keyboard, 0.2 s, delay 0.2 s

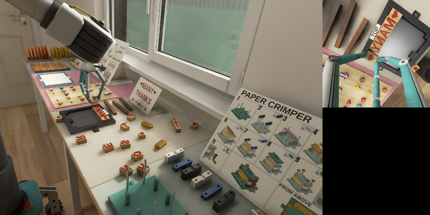R -300 430 901, 0 100 0, -81 0 -59, 22, tips 0 -37 199, 6 5 199, -6 5 199. Base. Camera 495, 4 44 90, 100 -9 0

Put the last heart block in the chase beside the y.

> d1 f10 s1 k1 l1 x15
